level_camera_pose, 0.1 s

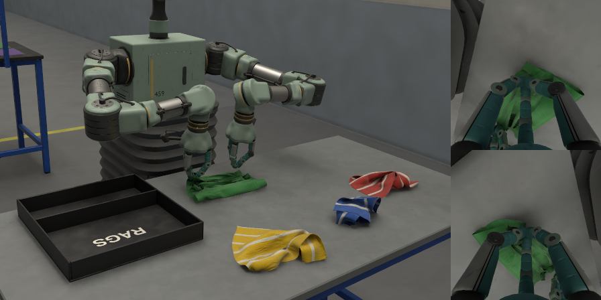R -74 606 1451, -9 99 12, 41 -8 91, 0, tips 0 -6 146, 4 3 147, -8 6 146. L 58 608 1558, -9 99 12, 99 8 12, 0, tips 0 6 146, 6 -3 148, -4 -3 147. Base. Camera 655, 1 34 94, 100 -4 0
R481652613491599512541492591000t500500500i500500500m500500500 L515652639491599512599508512000t500500500i500500500m500500500 B500500500

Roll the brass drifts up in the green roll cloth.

R482650612491599512541493591033t500525483i470482470m529482475 L515651639491599512599507512037t500476484i467518470m530518471
